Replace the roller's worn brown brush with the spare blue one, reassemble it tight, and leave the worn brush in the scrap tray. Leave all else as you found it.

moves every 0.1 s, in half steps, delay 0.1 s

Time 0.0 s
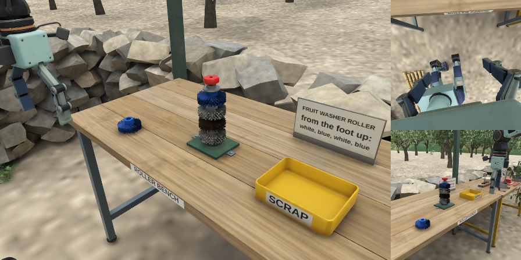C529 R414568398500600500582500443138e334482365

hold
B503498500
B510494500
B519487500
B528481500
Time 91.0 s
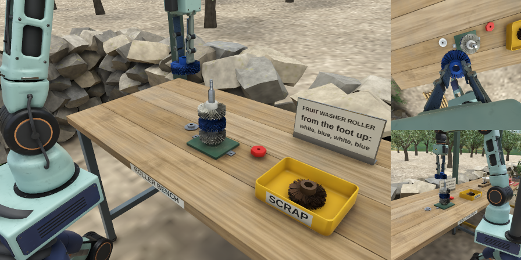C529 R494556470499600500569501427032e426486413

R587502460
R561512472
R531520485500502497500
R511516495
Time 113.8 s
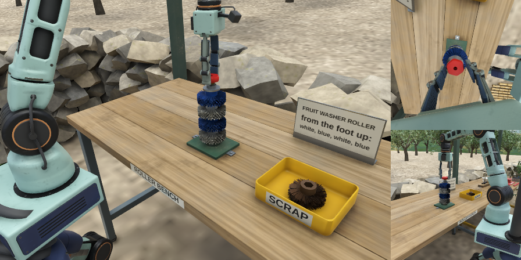C529 R510569462500600500469500405057e436490415

R500500500500392500500
R502500499500390500500
R500500500500390500500
R500500500501392502500
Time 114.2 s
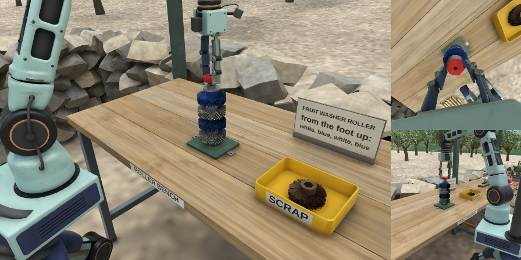C529 R510569462500600500548500412057e437490414

R500500500501392502500
R500500500502392499500
R500500500502390499500e508500484
R500498500500392500500
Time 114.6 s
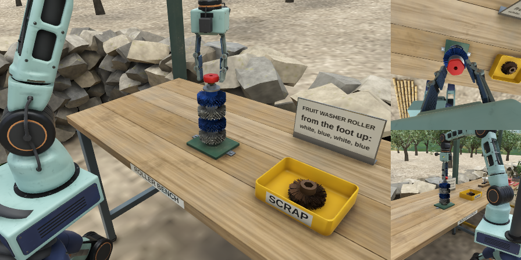C529 R510569462500600500597500475057e439490412

R502500499500390500500
R498500501500392500500
R500500500502392499500
R501500502502392499500
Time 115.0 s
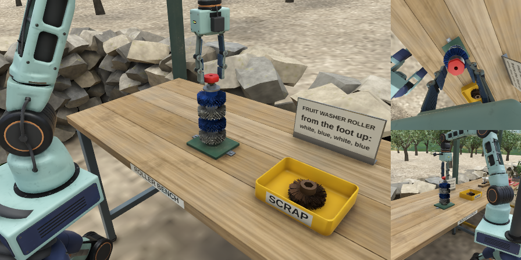C529 R510569462500600500584500554057e441490409

R500500500500392500500
R500500500500390500500
R500500500500392500500
R500500500500398500477
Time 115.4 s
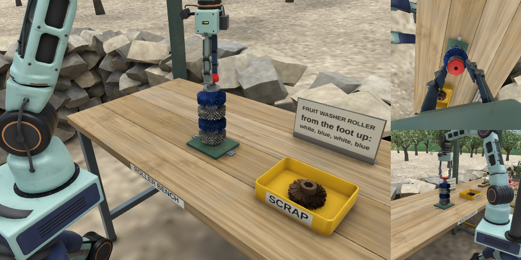C529 R510569462500600500520500598057e442491407

R500498500500444500500
R500500500500494500500
R500500500500550500500
R502500499500590500500
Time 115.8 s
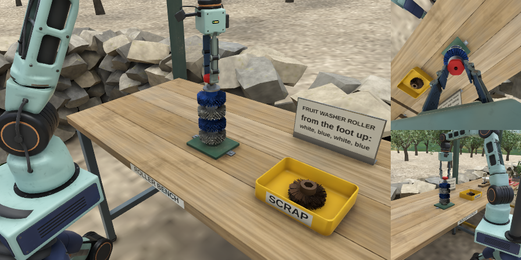C529 R510569462500600500476500597046e443491406

R502500499500606500500
R502500499500610500500
R502502499500610500500
R502502499500610500500
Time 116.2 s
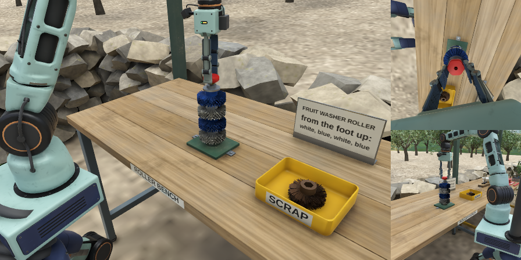C529 R510569462500600500547500588045e441490408

R502502499498610501500e496500505
R502502499498610501500
R502502499498610501500
R500502500498610501500
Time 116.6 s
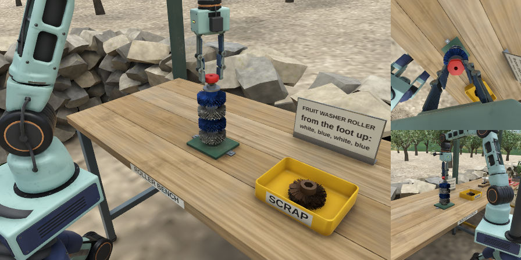C529 R510569462500600500596500527045e440490410

R500502500498608501500
R500502500498610501500
R499502498498608501500
R499502498500608500500
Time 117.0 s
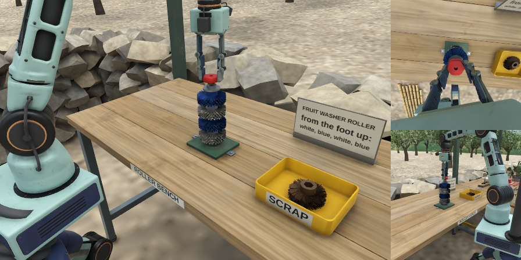C529 R510569462500600500585500447045e438490412

R499502498500610500500
R500502500500608503500
R500502500500608503500
R500502500500610500500
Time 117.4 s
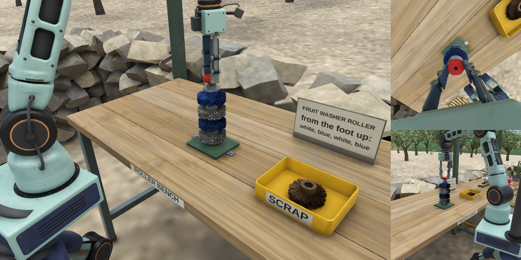C529 R510569462500600500520500402045e437490414

R500502500500610500500
R500502500498610501500
R500502500498608501500
R500502500498608501500
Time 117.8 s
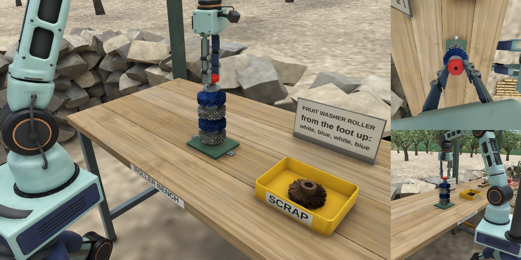C529 R510569462500600500442500418045e435490417

R500502500498610501500
R500502500498610501500e499502506
R500502500498608501500
R500502500498608501500
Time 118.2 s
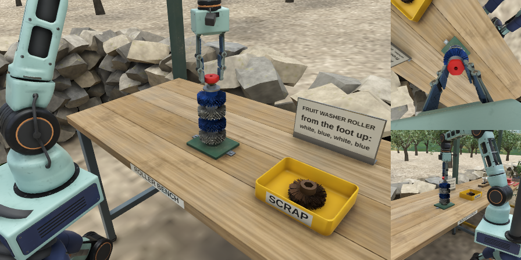C529 R510569462501600500401501486045e434490418

R500502500500610503500
R501502502500600503500
R501502502501564502500
hold
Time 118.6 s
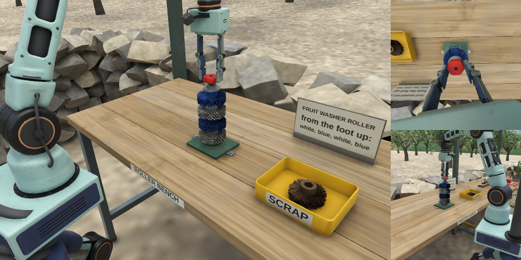C529 R510569462500600500421500561045e433490421

hold
hold
R500502500501494502511
R500502500501482502500
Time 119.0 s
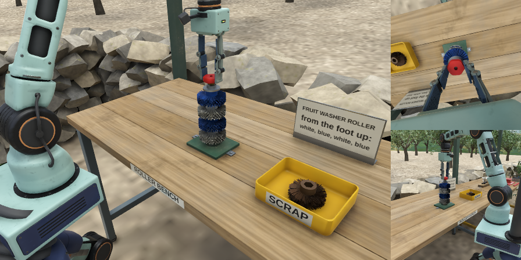C529 R510569462500600500427500569045e433490421

R500502500501446502500
R500500500502412499500
R500498500502396499500
R500498500500390500500
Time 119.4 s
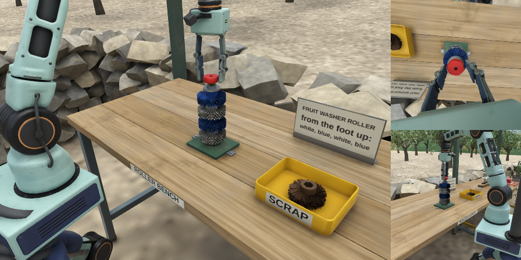C529 R510569462500600500407500537057e433490420

R502500499500390500500
R500500500500392500500
R498500501501390502500
R500500500501390502500
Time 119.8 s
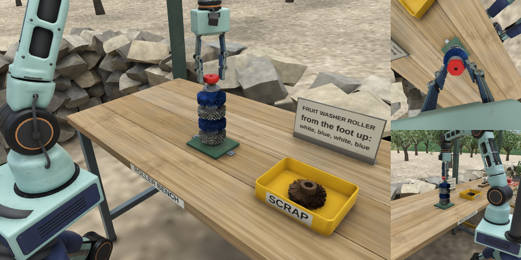C529 R510569462500600500409500458057e435490418

R502500499502392499500
R500500500502392499500
R500500500500390500500
R500500500500390500500
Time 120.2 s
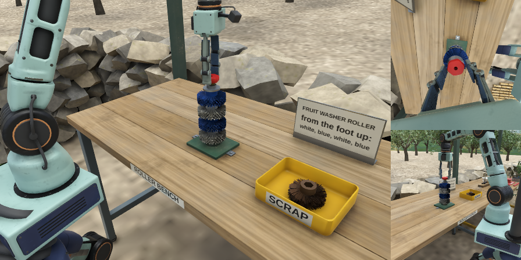C529 R510569462500600500468500405057e436490416

R500500500500392500500
R500500500500390500500
R500500500500390500500e511500485
R500500500500390500500
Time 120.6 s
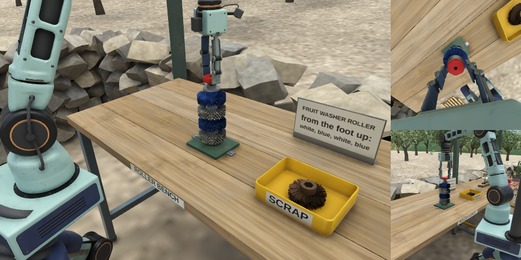C529 R510569462500600500547500412057e437490414

R500500500502394499500
R501500502501392502500
R500500500500392500500
R500500500500390500500
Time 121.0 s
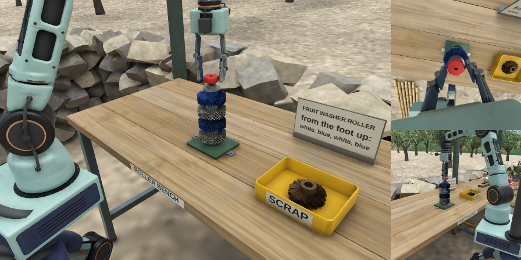C529 R510569462500600500596500473057e439490411

R497500500500390500500
R500500500502392499500
R500500500502392499500
R500500500500390500500
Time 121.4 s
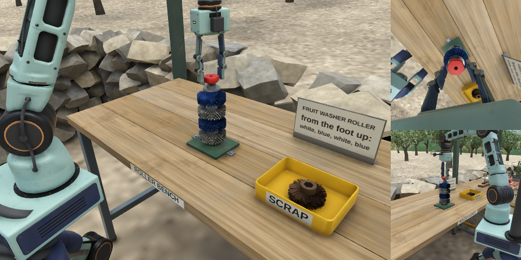C529 R510569462500600500586500552057e441490409

R500500500500392500500
R502500499500394500500
R500500500500392500500
R500500500500398500477
